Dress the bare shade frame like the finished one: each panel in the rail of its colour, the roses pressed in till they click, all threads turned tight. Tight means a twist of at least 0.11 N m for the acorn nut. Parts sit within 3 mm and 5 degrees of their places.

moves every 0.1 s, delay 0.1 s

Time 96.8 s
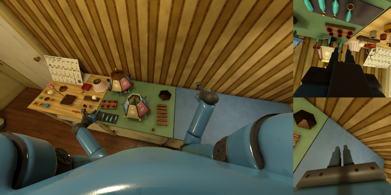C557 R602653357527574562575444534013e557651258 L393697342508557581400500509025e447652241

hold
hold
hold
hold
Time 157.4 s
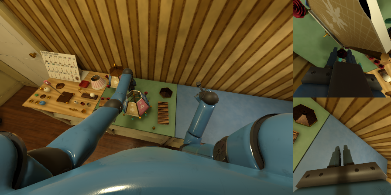C557 R602653357528574562575443534013e558651258 L465689390500600500412500452031e455620311

hold
L500500500500500500510
hold
hold
hold
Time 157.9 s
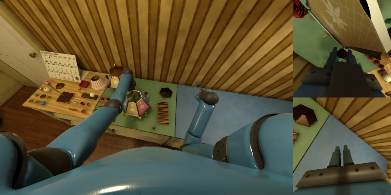C557 R602653357528573562575443534013e558651258 L465689390500600501412500452040e455620311

hold
hold
L500489499
L499479499500499500500
L496477500501492500500
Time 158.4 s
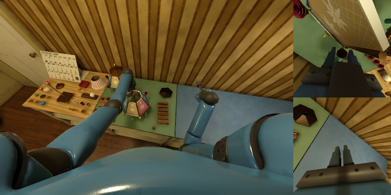C557 R602653357528574562575443534013e558651258 L465688390500600501412500452041e455620311

L491481500502484499500
L487489500503477499500
L485497501504472499505
L483501500504470498500
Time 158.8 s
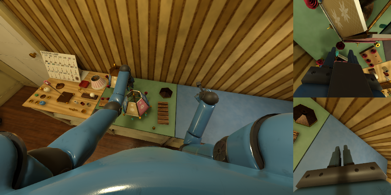C557 R602653357527574562575443534013e558651258 L461680390500600504425503434041e453623309

L482502500504470498500
L482502499504471498500
L481501499505471498500
L481500497504470498500
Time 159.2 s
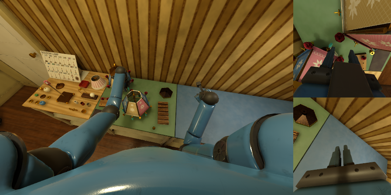C557 R602653357528574562575443534013e558651258 L454680390500599510462510408046e450627304

L480500496504470499500
L479500496504470499500
L480500496504470498500
L480500496505471498500
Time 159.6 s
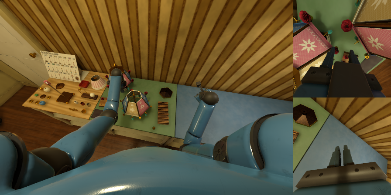C557 R602653357528574562575443534013e558651258 L445680389496599516507516402046e447631300

L481502496504471498500
L482503497504470498500
L482504497504470498500
L482506498504470497500
